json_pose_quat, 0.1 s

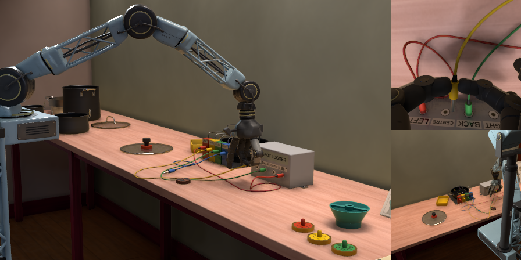R 766 -466 76, -2 -11 -99, 21 97 -11, 6, tips 0 -18 157, 30 95 176, 0 12 160, -30 95 176. Camera -658 -1929 559, 61 77 -17, 78 -62 0
{"arm": {"position": [0.766, -0.466, 0.076], "rotation": [0.006, -0.104, -0.993, 0.055], "gripper": 0.006, "thumb": [0.000, -0.018, 0.157], "index": [0.030, 0.095, 0.176], "middle": [0.000, 0.012, 0.160], "ring": [-0.030, 0.095, 0.176]}}

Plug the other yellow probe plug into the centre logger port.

{"arm": {"position": [0.778, -0.495, 0.053], "rotation": [-0.002, -0.056, -0.996, 0.063], "gripper": 0.000, "thumb": [0.000, -0.010, 0.153], "index": [0.030, 0.094, 0.176], "middle": [0.000, -0.002, 0.152]}}
